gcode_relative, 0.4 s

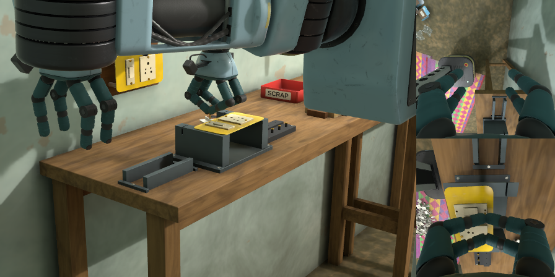R 439 -85 86, 0 0 -100, 100 0 0, 0, tips 19 -6 109, 19 6 110, -19 5 108, -19 -5 108. L 380 329 164, 0 0 -100, 100 0 0, 75, tips 19 46 131, 19 -45 131, -19 -45 131, -19 45 131. Base. Camera -311 898 434, 59 -75 -31, -79 -62 0

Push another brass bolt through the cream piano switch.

T1 G91 G1 X-0.3 Y-0.4 Z-6.8
T2 G91 G1 X0.0 Y0.0 Z0.0 A0.0 B0.0 C0.0 S75.1
